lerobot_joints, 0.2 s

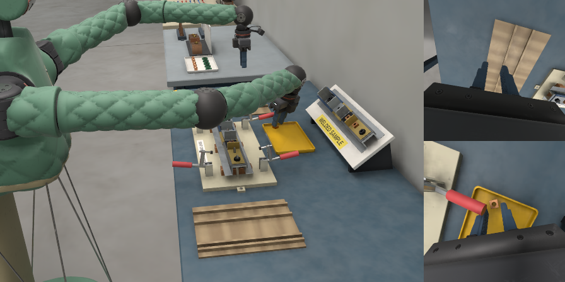R joints 86 1 -92 50 -73 80 -76, 935 201 33, -19 28 -94, 84 55 0, 26. L joints 108 59 -109 81 99 -87 21, 863 548 172, 0 -1 -100, 0 -100 1, 26. Torso joints 622. Base. Camera 518 -1413 748, 9 90 -43, 99 -11 -4
{"right_j1.pos": 85.9, "right_j2.pos": 1.2, "right_j3.pos": -92.3, "right_j4.pos": 50.4, "right_j5.pos": -72.6, "right_j6.pos": 79.8, "right_j7.pos": -76.5, "right_grip.pos": 24, "left_j1.pos": 107.7, "left_j2.pos": 58.8, "left_j3.pos": -108.9, "left_j4.pos": 81.2, "left_j5.pos": 99.4, "left_j6.pos": -87.2, "left_j7.pos": 20.6, "left_grip.pos": 24, "t1.pos": 621.5, "forward.pos": 0.0, "left.pos": 0.0, "turn_left.pos": 0.0}

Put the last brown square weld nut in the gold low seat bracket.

{"right_j1.pos": 85.1, "right_j2.pos": 0.9, "right_j3.pos": -92.5, "right_j4.pos": 50.1, "right_j5.pos": -72.9, "right_j6.pos": 79.2, "right_j7.pos": -76.7, "right_grip.pos": 24, "left_j1.pos": 107.8, "left_j2.pos": 58.8, "left_j3.pos": -108.9, "left_j4.pos": 81.2, "left_j5.pos": 99.4, "left_j6.pos": -87.2, "left_j7.pos": 20.6, "left_grip.pos": 24, "t1.pos": 621.5, "forward.pos": 0.0, "left.pos": 0.0, "turn_left.pos": 0.0}
